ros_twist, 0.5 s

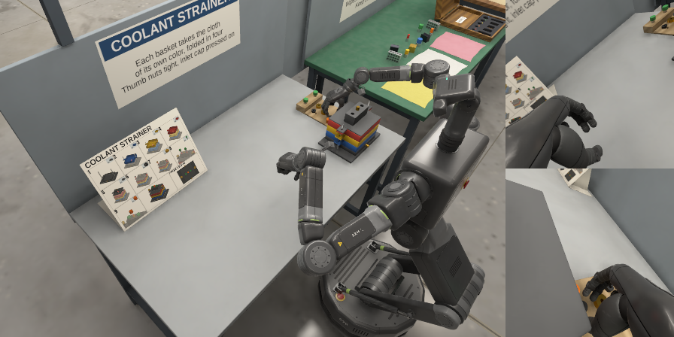R 560 -244 39, -5 9 -99, 72 69 3, 26, tips 15 26 124, 24 67 125, 6 68 125, -10 40 66, -21 39 59. L 398 280 163, -1 -9 -100, -99 17 0, 28, tips 15 -25 124, 24 -68 125, 6 -69 125, -10 -40 66, -22 -39 59. Base. Camera -93 1021 1188, 45 -48 -75, -73 -68 0

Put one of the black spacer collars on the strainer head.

right_twist: {linear: {x: 0.000, y: 0.000, z: -0.026}, angular: {x: 0.00, y: 0.00, z: 0.00}}
right_gripper: {position: 0.026}
right_thumb: {thumb_x: 0.000, thumb_y: 0.000, thumb_z: 0.000}
right_index: {index_x: 0.000, index_y: 0.000, index_z: 0.000}
right_middle: {middle_x: 0.000, middle_y: 0.000, middle_z: 0.000}
right_ring: {ring_x: 0.000, ring_y: 0.000, ring_z: 0.000}
right_little: {little_x: 0.000, little_y: 0.000, little_z: 0.000}
left_twist: {linear: {x: 0.000, y: 0.000, z: 0.000}, angular: {x: 0.00, y: 0.00, z: 0.00}}
left_gripper: {position: 0.029}
left_thumb: {thumb_x: 0.000, thumb_y: 0.000, thumb_z: 0.000}
left_index: {index_x: 0.000, index_y: 0.000, index_z: 0.000}
left_middle: {middle_x: 0.000, middle_y: 0.000, middle_z: 0.000}
left_ring: {ring_x: 0.000, ring_y: 0.000, ring_z: 0.000}
left_little: {little_x: 0.000, little_y: 0.000, little_z: 0.000}
cmd_vel: {linear: {x: 0.000, y: 0.000}, angular: {z: 0.000}}
